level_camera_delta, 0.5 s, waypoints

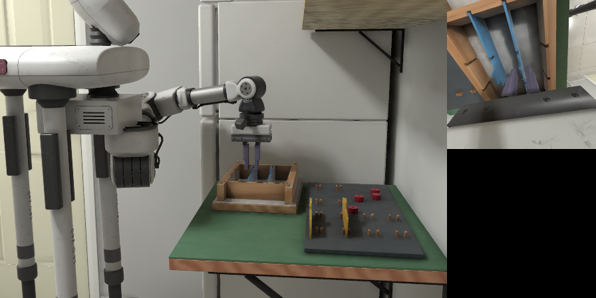R 79 330 1521, 0 100 0, -98 0 19, 17. Base. Camera 1303, 0 18 98, 100 1 0

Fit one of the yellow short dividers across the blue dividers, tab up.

R534470416500498500504 B500500500
